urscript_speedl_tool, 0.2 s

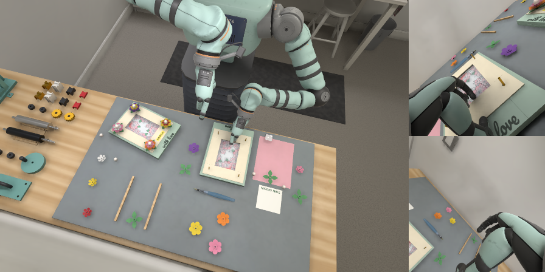R 22 547 383, 0 100 0, -23 0 -97, 43, tips 13 1 102, 13 76 102, 5 36 63. L 149 886 467, -12 99 1, 25 2 97, 24, tips 13 -14 91, 13 -64 92, 6 -38 53. Base. Camera 911, 3 88 47, 100 -4 0

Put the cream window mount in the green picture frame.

speedl(in_tool([-0.040, 0.066, 0.247, 0.00, -0.01, -0.15]), a=5) # right
rq_move(166) # right
set_thumb([0.001, 0.038, -0.027]) # right
set_index([0.000, -0.040, -0.024]) # right
set_middle([0.000, 0.000, 0.000]) # right
speedl(in_tool([0.000, -0.001, -0.002, 0.00, 0.00, 0.00]), a=5) # left
rq_move(164) # left
set_thumb([-0.001, 0.010, 0.000]) # left
set_index([0.002, -0.012, 0.000]) # left
set_middle([0.000, 0.000, 0.000]) # left
set_base([0.000, 0.000, 0.00])
